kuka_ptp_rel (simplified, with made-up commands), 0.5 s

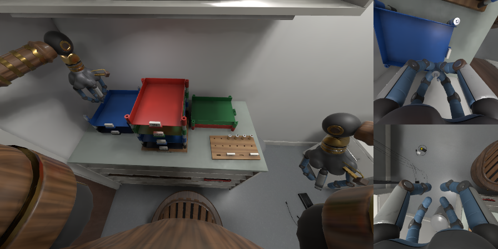R joints 96 106 -111 137 87 -94 -8, 282 -563 191, -40 -30 -87, 58 65 -49, 38, tips 0 -29 179, 29 0 179, 0 29 179, -29 0 179. L joints 80 93 -85 103 -88 94 -97, 603 552 283, 1 3 -100, -50 -87 -3, 13, tips 0 16 178, 17 0 177, 0 -16 178, -16 0 178. Torso joints 334. Base. Head 5 54. Camera 108 2 769, 59 6 -81, 9 -100 0

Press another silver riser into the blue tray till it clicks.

R: PTP_REL {A1 -0.05, A2 -0.11, A3 -0.13, A4 -0.32, A5 -0.06, A6 0.04, A7 -0.28}
L: PTP_REL {A1 -0.23, A2 0.06, A3 -0.02, A4 -0.03, A5 -0.01, A6 0.06, A7 0.20}
L: GRIP(0.0)
SET_base({forward -0.3, left 71.9, turn_left -12.59})
